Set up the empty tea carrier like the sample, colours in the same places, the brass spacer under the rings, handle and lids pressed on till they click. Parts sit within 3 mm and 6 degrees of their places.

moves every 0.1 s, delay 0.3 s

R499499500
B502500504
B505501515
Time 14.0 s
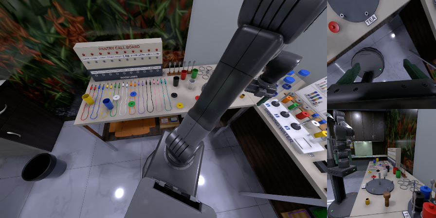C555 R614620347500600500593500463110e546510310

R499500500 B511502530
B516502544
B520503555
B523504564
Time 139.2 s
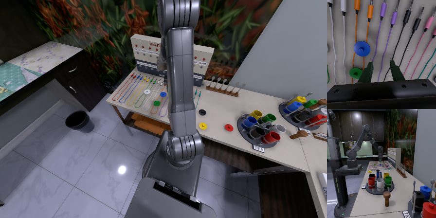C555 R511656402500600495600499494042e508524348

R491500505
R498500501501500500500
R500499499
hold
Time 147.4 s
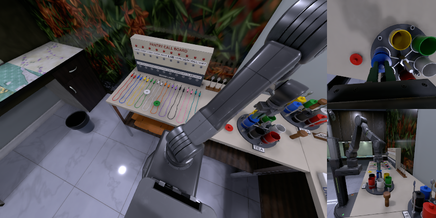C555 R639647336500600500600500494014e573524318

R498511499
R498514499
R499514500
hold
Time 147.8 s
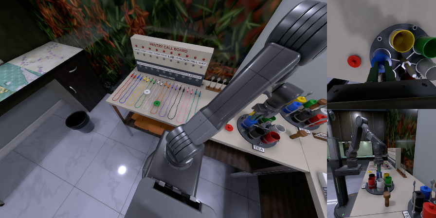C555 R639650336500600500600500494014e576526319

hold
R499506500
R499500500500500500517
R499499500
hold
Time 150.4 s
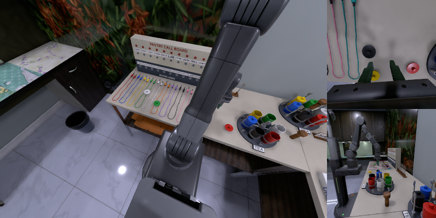C555 R580649359500600500598500479041e543514325

R496510501
R499503499
hold
hold
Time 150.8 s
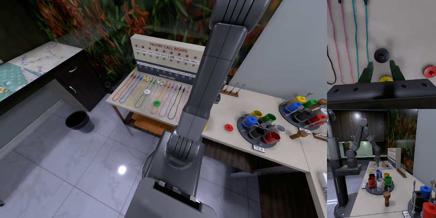C555 R571657363501600500597499476041e540516333

hold
hold
hold
R501500499
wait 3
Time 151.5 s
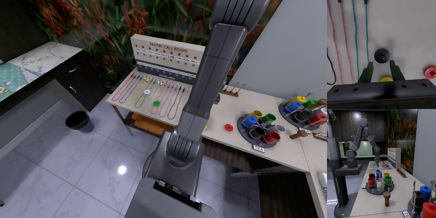C555 R571658363500600500597500476041e540517334

R500507500
R500516499
R500523499
R500526499
R500522499
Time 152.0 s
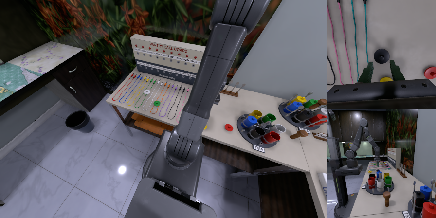C555 R571659363500600500597500476041e541517335

R500515499
hold
R499501499
hold
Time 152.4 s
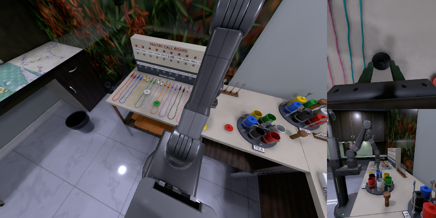C555 R571668363500600500597500476041e545524344

R500500500500500500467
R500500500
hold
R499499499
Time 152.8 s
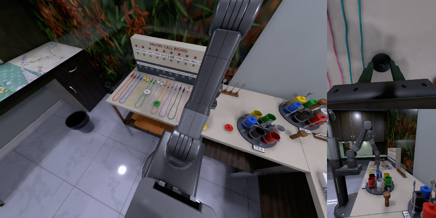C555 R571671363500600500597500476041e546525345

hold
hold
hold
R500499499500500500494
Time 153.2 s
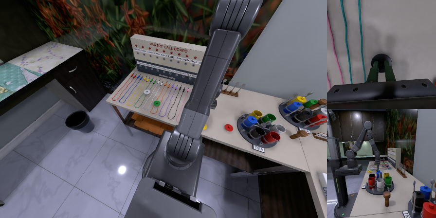C555 R571671363500600500597500476014e546525346

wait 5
R499491499
R501481498
R509476493
R519477487
R530479480
R538481475
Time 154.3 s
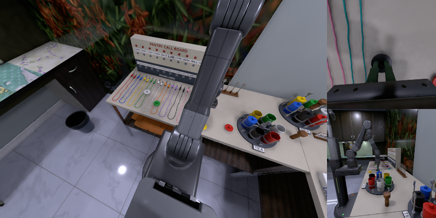C555 R571667362500600500597500476014e544522342

R541483472
R542484472
R542485472
R542485472
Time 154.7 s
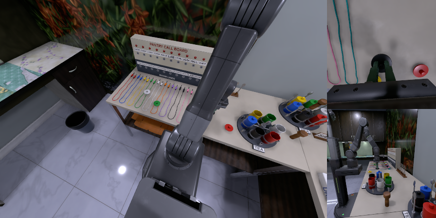C555 R581659356500600500597500476014e548517330

R542485472
R542485472
R542485472
R542485472
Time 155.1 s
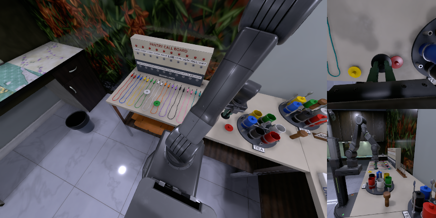C555 R602651343500600500597500476014e555516321

R542485472
R541485472
R539487473
R535491476
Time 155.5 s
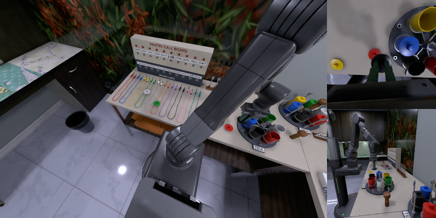C555 R620645331500600500597500476014e562516314

R525498483
R514504490
R506504496
hold
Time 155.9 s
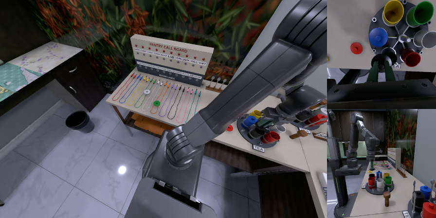C555 R638640319500600500597500476014e570519308

hold
hold
hold
hold
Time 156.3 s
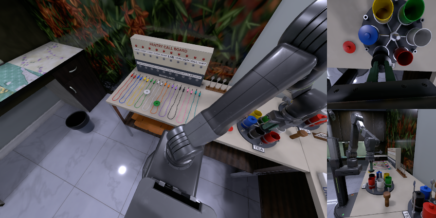C555 R642641316500600500597500476014e573521308

R498499500
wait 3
R498509500
R498519501
R499520501
R499515500
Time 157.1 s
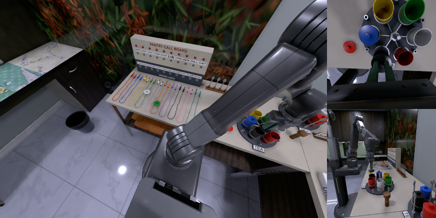C555 R642641317500600500597500476014e573521308

R498511499
R499510499
R499510500
R499513500
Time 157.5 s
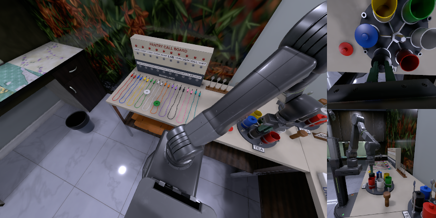C555 R641649317500600500597500476014e577524310

R499513500
R499512500
hold
hold
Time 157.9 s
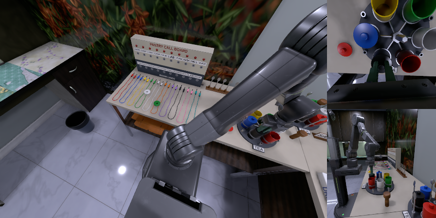C555 R642651317500600500597500476014e579525310

R499505500
R499500500500500500517
R499498500
hold
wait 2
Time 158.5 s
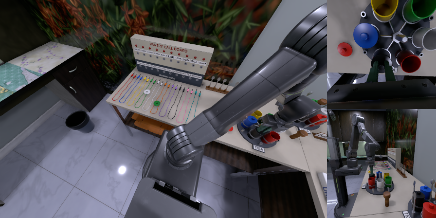C555 R642651317500600500597500476014e578525310

hold
hold
hold
R499490500
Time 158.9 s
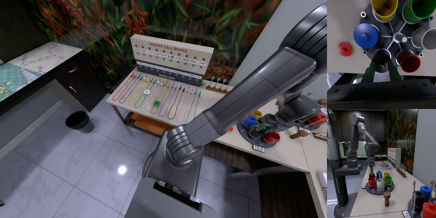C555 R642650317500600500597500476031e578524310

R498480500
R492478502
R484482506500500500510
R471489512
R459496517
R452501520
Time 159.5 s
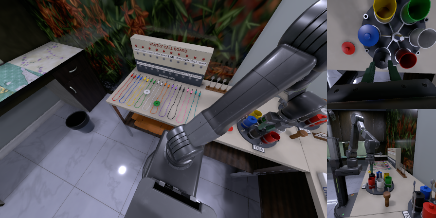C555 R640644317500600500597500476031e574521309

R450504521
R449505521
R449505521
R449505521
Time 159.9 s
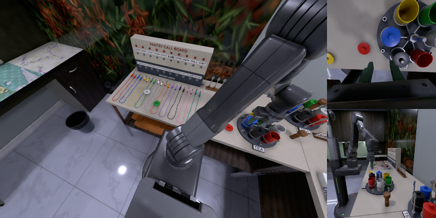C555 R625642324500600500597500476041e562516310

R450505521
R450505521
R450505521
R450505521
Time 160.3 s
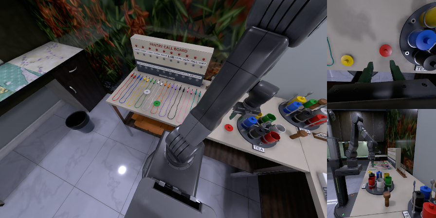C555 R603644333501600500597499476041e551512313

R450505522
R450505522
R450505521
R450506521
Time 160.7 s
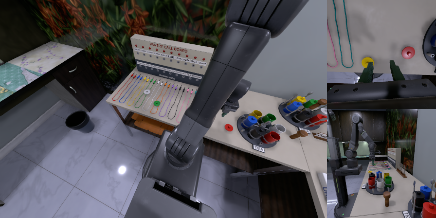C555 R584646341501600500597499476041e540510315

R450506522
R450505522
R450505522
R450505522
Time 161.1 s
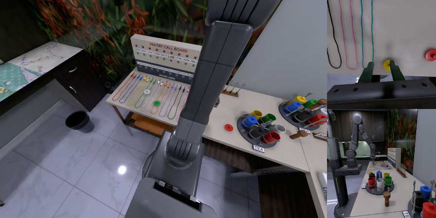C555 R560649352501600499597499476041e530509319

R450506522
R450506522
R450505522
R450505522
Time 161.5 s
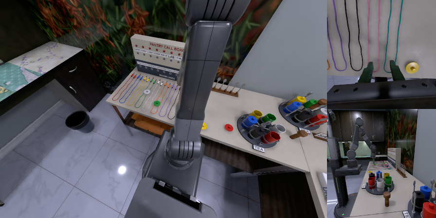C555 R538651361501600499597499476041e520510323

R450505522
R450506523
R450506523
R452505521
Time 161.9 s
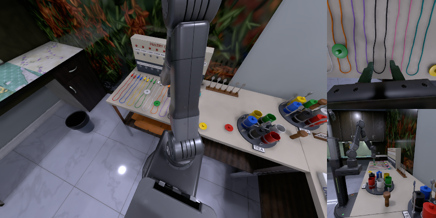C555 R517654370501600500597499476041e510513329

R457504519
R468503514
R479502509
R490501504
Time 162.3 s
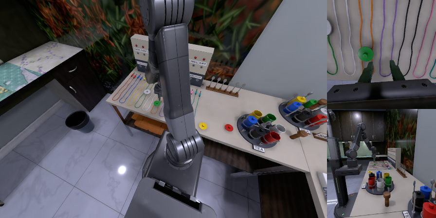C555 R496656379501600500597499476041e498517334

hold
hold
hold
hold
